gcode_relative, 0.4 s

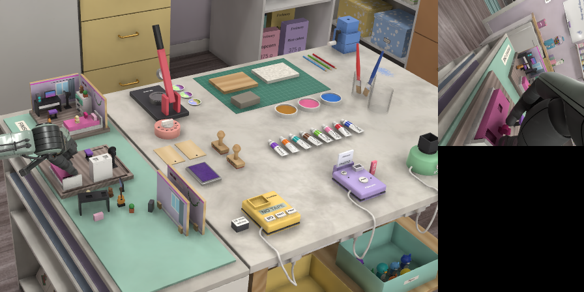R 449 167 829, 46 18 -87, -14 98 13, 8, tips 18 37 148, 21 75 150, 8 52 86, -13 48 77. Camera 251 -1519 1951, 30 79 -53, 95 -32 5

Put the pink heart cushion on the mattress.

G91 G1 X16.2 Y-18.1 Z36.0 A-1.8 B7.5 C-0.1 S8.3
M100 (thumb) 0.3 2.4 -0.2
M100 (middle) 0.1 0.9 2.4
